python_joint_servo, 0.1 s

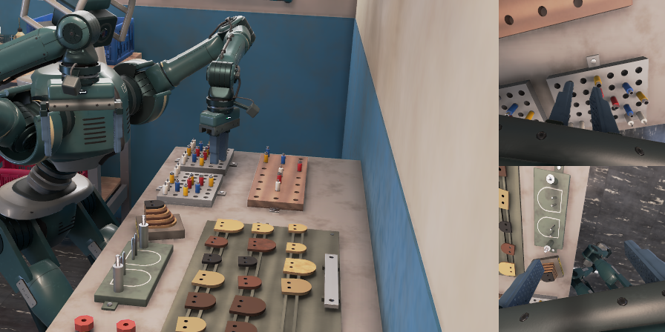R joints 151 60 -122 86 -63 114 -112, 397 -398 247, 0 0 -100, -71 -71 0, 110. L joints 128 30 -113 110 121 -78 67, 387 95 89, -1 0 -100, -5 -100 0, 24. Torso joints 257. Base. Camera 1211 -1290 640, -44 83 -33, 88 48 4
right.servo_j([2.632, 1.048, -2.132, 1.503, -1.107, 1.992, -1.950])
right.gripper.move(0.110)
left.servo_j([2.240, 0.521, -1.972, 1.919, 2.118, -1.367, 1.171])
left.gripper.move(0.024)
torso.move(0.257)
base.move(0.000, 0.000, 0.000)

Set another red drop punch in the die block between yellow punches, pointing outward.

left.servo_j([2.211, 0.558, -2.012, 1.798, 2.086, -1.405, 1.155])
